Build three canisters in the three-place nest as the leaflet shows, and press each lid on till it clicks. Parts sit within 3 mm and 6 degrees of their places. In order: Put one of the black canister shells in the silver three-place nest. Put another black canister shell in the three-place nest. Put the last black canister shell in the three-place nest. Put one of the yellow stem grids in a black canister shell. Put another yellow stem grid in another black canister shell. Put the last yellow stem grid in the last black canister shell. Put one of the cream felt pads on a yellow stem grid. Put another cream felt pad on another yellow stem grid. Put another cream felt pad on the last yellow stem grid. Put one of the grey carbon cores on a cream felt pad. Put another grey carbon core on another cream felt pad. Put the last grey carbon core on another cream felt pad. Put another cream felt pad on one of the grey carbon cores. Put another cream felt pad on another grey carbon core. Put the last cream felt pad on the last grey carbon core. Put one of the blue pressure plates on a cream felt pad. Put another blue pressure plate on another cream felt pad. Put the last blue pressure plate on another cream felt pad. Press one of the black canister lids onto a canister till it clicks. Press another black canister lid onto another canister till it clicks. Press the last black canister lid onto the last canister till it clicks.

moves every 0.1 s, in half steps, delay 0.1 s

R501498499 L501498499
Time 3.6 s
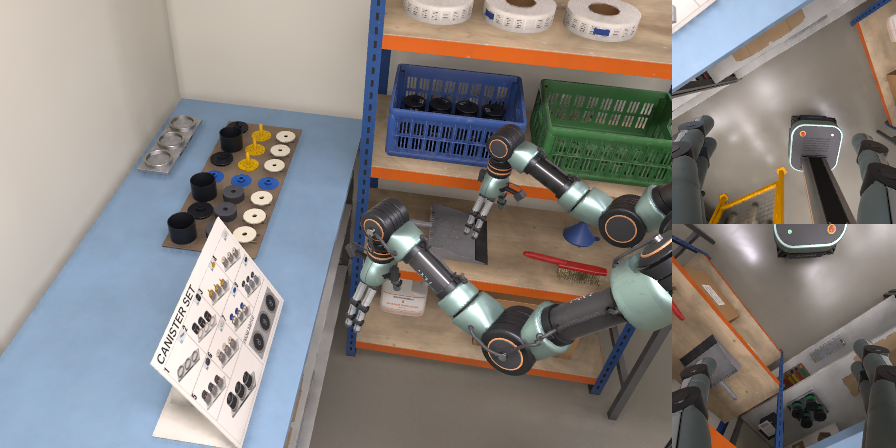C542 R609766556500600500433500425126t500425646i512574647m488574647e669723507 L531755471500600500567500575126t500575645i512426647m488426647e589722422

E509504
E532513
E565526
E599539
E625550
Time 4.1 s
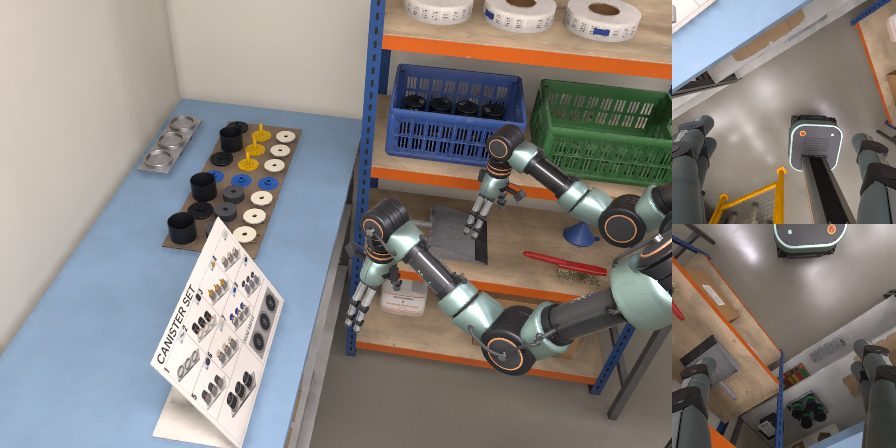C542 R608766556500600500433500425126t500425646i512574647m488574647e669723507 L531755471500600500567500575126t500575645i512426647m488426647e589722422

E639555
E637555
R504498499 E622548
E593537
E557523
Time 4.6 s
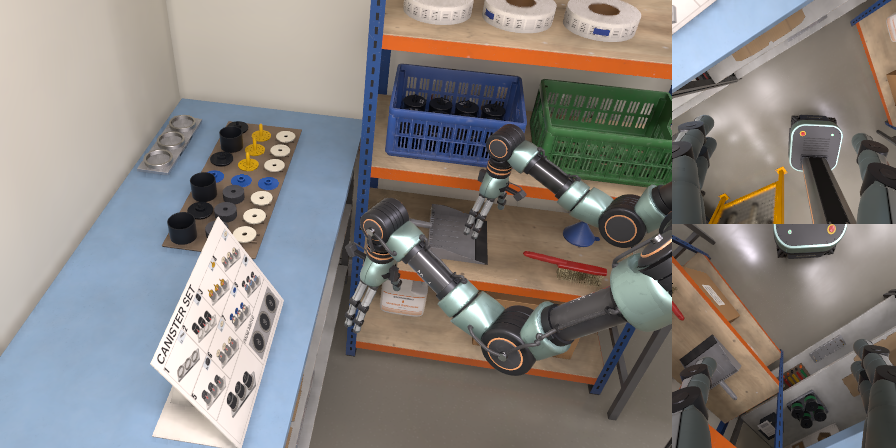C542 R609766556500600500433500425126t500425646i512574647m488574647e669723507 L531755471500600500567500575126t500575645i512426647m488426647e589722422

hold
hold
hold
hold
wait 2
R513512499 L500498498501500502500t500496500i500504500m500504500
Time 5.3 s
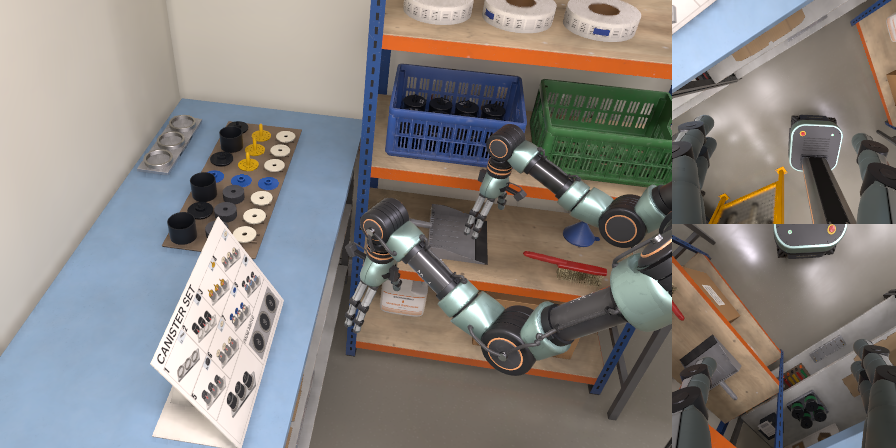C542 R609766556500600500433500425126t500425646i512574647m488574647e669723507 L531755471500600500567500575126t500575645i512426647m488426647e589722422

R523528497 L497500495t500488500i500512500m500512500
R539544493500502500500 L492504492503500503500t500488500i500512500m500512500
R549554492 L488504491t500490500i500511500m500511500
R563566489500502500500 L486506490498500500500t500493500i500511500m500511500
R570574484 L484506490497500497500t500494500i500510500m500510500
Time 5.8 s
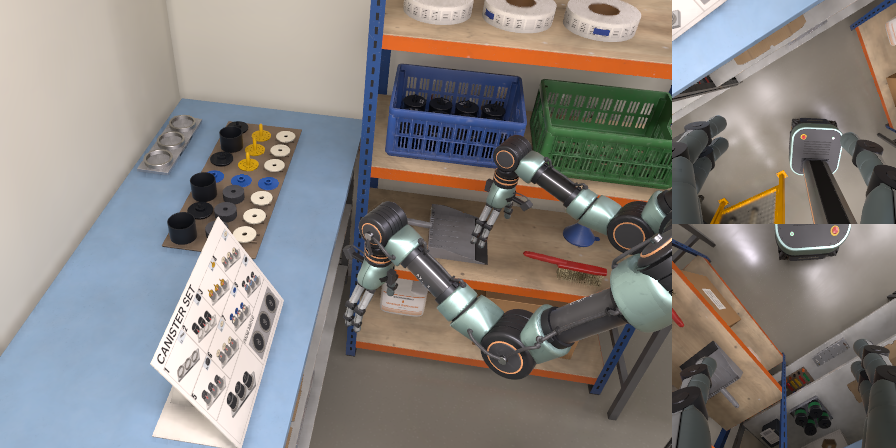C542 R615775555500600500433500426126t500425646i512574647m488574647e676727504 L529756470498600502567500575107t500563646i512439647m488439647e588722420

R578578478500502500500 L480506489t500494500i500504500m500504500
R578572474 L478508488t500494500i500504500m500504500
R582570469502502500500 L479508487t500501500i500503500m500503500
R583566465 L481506487t500490501i500513500m500513500
R588564460 L482506489t500498500i500501500m500501500
